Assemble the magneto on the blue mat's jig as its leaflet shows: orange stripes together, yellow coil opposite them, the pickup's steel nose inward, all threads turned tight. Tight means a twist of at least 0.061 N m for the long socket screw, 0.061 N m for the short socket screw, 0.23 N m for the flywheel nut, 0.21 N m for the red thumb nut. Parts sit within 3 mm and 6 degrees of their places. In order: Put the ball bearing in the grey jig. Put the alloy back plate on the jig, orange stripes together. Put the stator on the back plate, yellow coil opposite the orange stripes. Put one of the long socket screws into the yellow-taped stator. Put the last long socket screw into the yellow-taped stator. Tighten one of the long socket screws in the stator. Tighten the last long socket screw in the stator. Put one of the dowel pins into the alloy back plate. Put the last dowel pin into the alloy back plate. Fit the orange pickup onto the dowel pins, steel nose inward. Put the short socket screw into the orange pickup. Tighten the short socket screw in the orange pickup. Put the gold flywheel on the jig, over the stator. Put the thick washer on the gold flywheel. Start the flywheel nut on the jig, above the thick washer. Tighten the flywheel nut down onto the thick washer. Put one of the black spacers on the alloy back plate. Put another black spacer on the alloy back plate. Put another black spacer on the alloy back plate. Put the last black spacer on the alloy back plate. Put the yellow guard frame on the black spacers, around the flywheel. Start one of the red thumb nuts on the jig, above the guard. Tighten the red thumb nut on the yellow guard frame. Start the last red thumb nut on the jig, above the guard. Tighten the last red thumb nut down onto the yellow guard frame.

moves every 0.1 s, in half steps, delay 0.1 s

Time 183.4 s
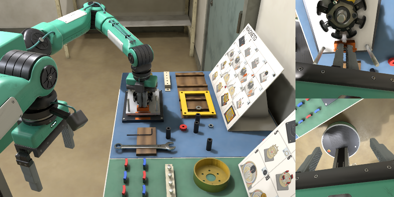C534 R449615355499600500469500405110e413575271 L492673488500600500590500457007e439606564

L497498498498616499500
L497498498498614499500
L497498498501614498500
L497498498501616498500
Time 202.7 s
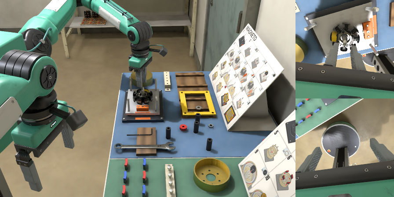C534 R449615355499600500469500405110e413575271 L490658513500600500453500412035e418573566

L496506632500526500507
L496510632500526500500
L496520625503524499505
L496530610503522499500
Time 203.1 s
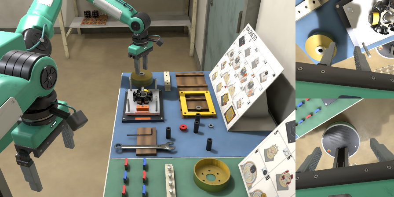C534 R449615355499600500469500405110e413575271 L490660539500600499439499421042e409566564

L495536583500518500500
L497534548
L498526518503504499500
hold
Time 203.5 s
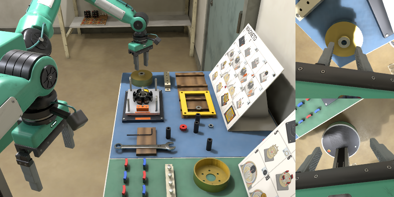C534 R449615356499600500469500405110e413575271 L489668558500600499430499429047e408567565

L498500499
hold
hold
L498514496
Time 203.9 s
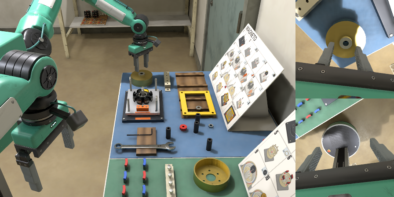C534 R449615355499600500469500405110e413576271 L489669558500600500429500429047e409568565

L498530492
L497534493
L498530496
L497516498
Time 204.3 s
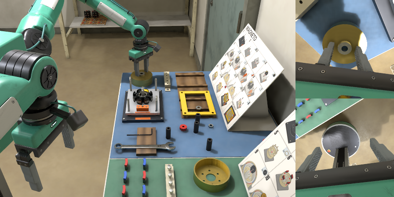C534 R449615355499600500469500405110e413575271 L489677557500600500429500430047e412571566

hold
L496502499
L497502501500500500460
L497502501500500500460
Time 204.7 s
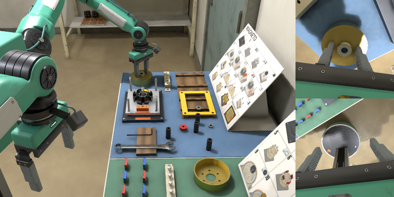C534 R449615355499600500469500405110e413575271 L489677557500600500429500430047e412571566

L497502498500500500461
hold
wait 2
L497490498
L497472498
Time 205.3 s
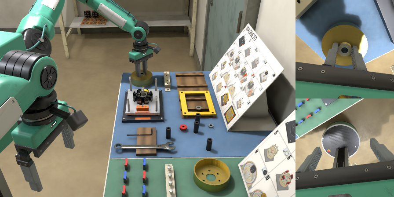C534 R449615355499600500469500405110e413576271 L489677557500600500429500429030e412571566

L499440494
L500410486
L497390464498500499500
L499390441
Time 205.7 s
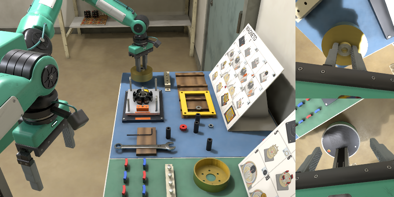C534 R449615356499600500469500405110e413576271 L489664555500600500429500429029e406565564

L501414416
L503442396
L503466384
L502482379e548534508
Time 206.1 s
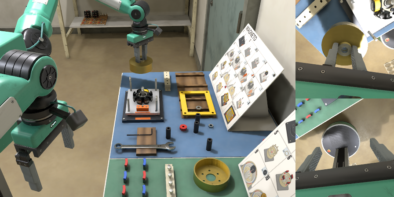C534 R449615355499600500469500405110e413575271 L490648536500600500429500429029e408564563

L502494379
L501500387
L500510413
L500520440498498499500
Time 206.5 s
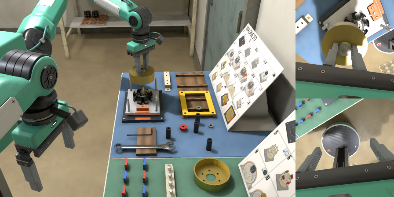C534 R449615355499600500469500405110e413575271 L491649511500600500429500429029e420575566

L497524469
L497520491500500500500
L496510499
hold
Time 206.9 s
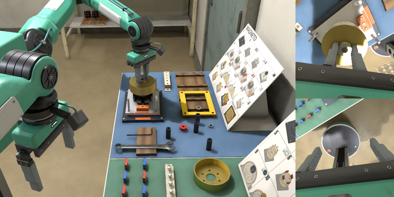C534 R449615356499600500469500405110e413575271 L491655505500600500430500429029e424579566

L498492499
hold
hold
L497494498
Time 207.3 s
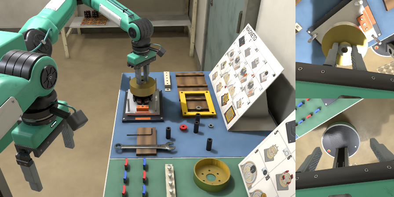C534 R449615355499600500469500405110e413575271 L492655505500600500430500429029e424579566

L498496496
L498500496
L498506499
L497510501
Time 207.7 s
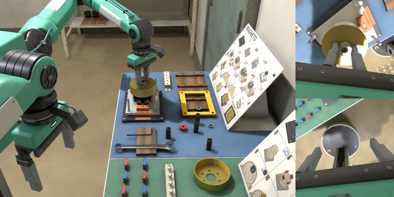C534 R449615355499600500469500405110e413575271 L492657505500600500430500429029e425580566

L497512498
L497510498
L496508499
hold
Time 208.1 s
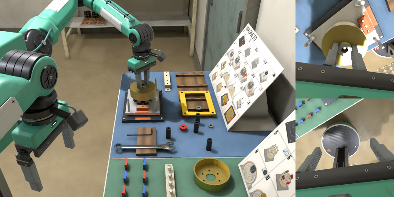C534 R449615355499600500469500405110e413575271 L492661505500600500430500429029e426581566

hold
hold
hold
L498504499
L498514499
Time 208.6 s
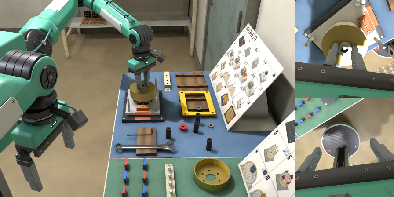C534 R449615355499600500469500405110e413575271 L492661505500600500430500429029e426582566

L497518498
L497516498
L497506498
hold
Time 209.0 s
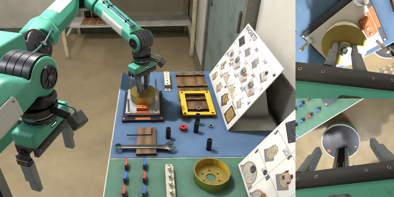C534 R449615355499600500469500405110e413575271 L492666505500600500430500429029e427583566

hold
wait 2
L498498499500502500517
hold
L496496499
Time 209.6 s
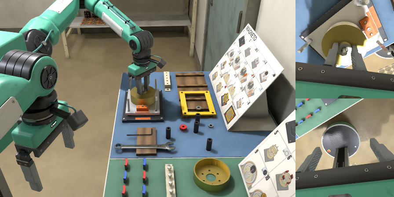C534 R449615355499600500469500405110e413575271 L492667505500600500429500430046e428584566

hold
L497492501
L498476499
L512462496
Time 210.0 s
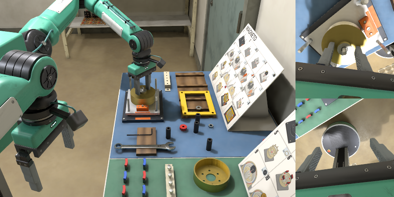C534 R449615355499600500469500405110e413575271 L492666505500600500429500430046e427583566

L539454492500502500500
L567458490500504500497
L587472486500506500500
L599484485501506498500
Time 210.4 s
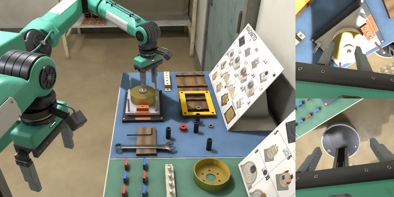C534 R449615355499600500469500405110e413575271 L503656503500600499427499431043e436601565

L612492484501506498500
L621500478501508498496e607626415
L623512474503510499500e603570415
L620522475503510499500e593524423
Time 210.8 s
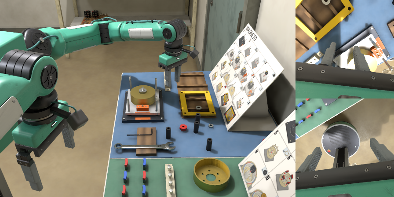C534 R449615356499600500469500405110e413575271 L528656500499600499424499436039e458627549

L600542480e568514438
L574556487502504497500
L541552493
L514538497
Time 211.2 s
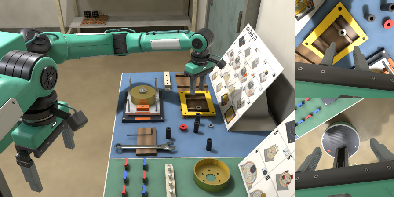C534 R449615355499600500469500405110e413575271 L548666497499600500421499439039e469631539

L500520500
hold
hold
hold
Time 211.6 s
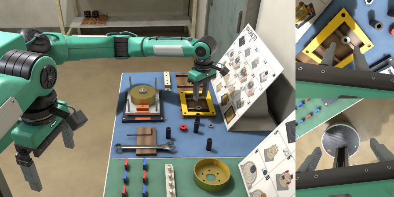C534 R449615355499600500469500405110e413575271 L549670497500600500421500439039e468632539

L497508498
L495522497500502500500
L495540497
L496552499
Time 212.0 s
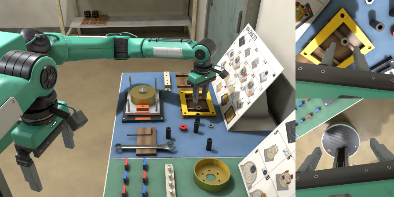C534 R449615355499600500469500405110e413575271 L549674496500600500420500440039e468632539

L496544499
L497528498
L498512499
hold
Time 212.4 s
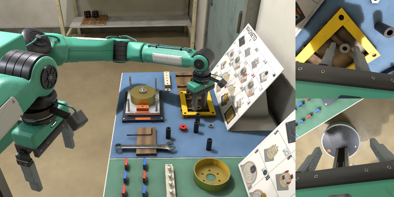C534 R449615355499600500469500405110e413575271 L549682496500600500420500440039e466636539

hold
L498498499500500500461
hold
hold
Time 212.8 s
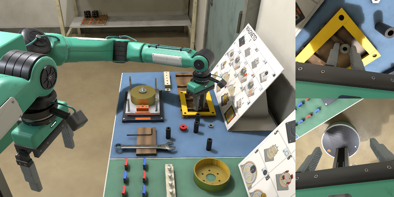C534 R449615355499600500469500405110e413575271 L549682496500600500420500440023e466636539

hold
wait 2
L496484499
L494466498
L486436503
